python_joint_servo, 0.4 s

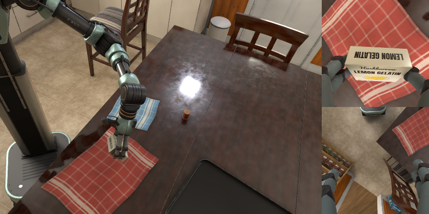R joints 108 -23 5 7 -112 -66, 624 11 1387, 0 0 -100, 0 100 0, 126, tips 0 -75 146, 12 74 147, -12 74 147. L joints 5 50 91 68 -81 -8, 492 428 1001, 23 -32 -92, -96 10 -28, 79, tips 0 52 145, 12 -44 147, -12 -44 146. Torso joints 863. Camera 989 332 1812, -59 30 -75, 34 93 11
right.servo_j([1.890, -0.396, 0.090, 0.130, -1.954, -1.144])
right.gripper.move(0.126)
right.move_thumb(0.000, -0.075, 0.146)
right.move_index(0.012, 0.074, 0.147)
right.move_middle(-0.012, 0.074, 0.147)
left.servo_j([0.083, 0.866, 1.590, 1.187, -1.417, -0.143])
left.gripper.move(0.079)
left.move_thumb(0.000, 0.052, 0.145)
left.move_index(0.012, -0.044, 0.147)
left.move_middle(-0.012, -0.044, 0.146)
torso.move(0.863)

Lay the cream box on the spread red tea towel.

right.servo_j([1.890, -0.396, 0.089, 0.130, -1.953, -1.144])
left.servo_j([0.045, 0.824, 1.726, 0.930, -1.444, -0.248])
left.gripper.move(0.064)
left.move_thumb(0.000, 0.035, 0.145)
left.move_index(0.012, -0.029, 0.146)
left.move_middle(-0.012, -0.029, 0.145)
